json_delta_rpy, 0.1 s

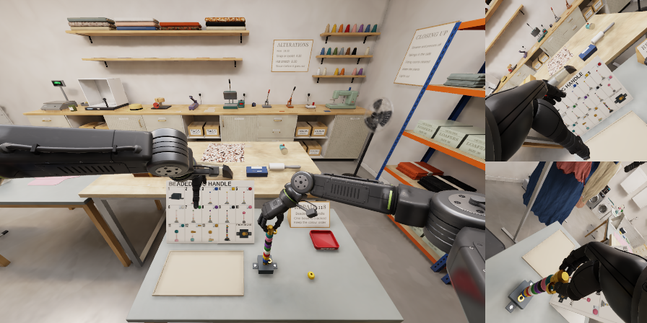R 509 -109 253, 1 -2 -100, -9 100 -2, 18, tips 13 25 104, 20 56 105, 5 55 104, -8 36 48, -18 34 43. L 502 112 424, 0 0 -100, -100 0 0, 81, tips 13 10 103, 18 -89 104, 3 -90 105, -11 -90 102, -24 -88 86. Base. Camera 145 -4 735, 86 -2 -51, -2 -100 0

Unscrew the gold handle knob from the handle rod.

{"right": {"position": {"x": -0.2, "y": 0.4, "z": -0.8}, "rotation": {"roll": 0.3, "pitch": 0.0, "yaw": 10.8}, "grip": 0.04}, "left": {"position": {"x": 0.2, "y": 0.3, "z": -0.1}}}
